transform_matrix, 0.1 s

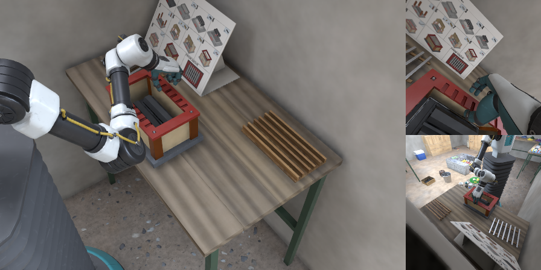R 432 -485 157, -2 -1 -100, 54 -84 0, 42, tips 15 19 125, 24 75 126, 6 75 125, -10 40 66, -22 39 60. Base. Camera -590 -498 1071, 65 -7 -76, -10 -99 0
matrix: 0.843 0.537 -0.021 0.432 0.537 -0.844 -0.014 -0.485 -0.025 0.000 -1.000 0.157; gripper: 0.042; thumb: 0.015 0.019 0.125; index: 0.024 0.075 0.126; middle: 0.006 0.075 0.125; ring: -0.010 0.040 0.066; little: -0.022 0.039 0.060
base: 0.000 0.000 0.000

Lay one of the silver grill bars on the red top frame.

matrix: 0.843 0.537 -0.022 0.432 0.537 -0.844 -0.012 -0.485 -0.025 -0.001 -1.000 0.159; ring: -0.010 0.041 0.066; little: -0.021 0.039 0.060
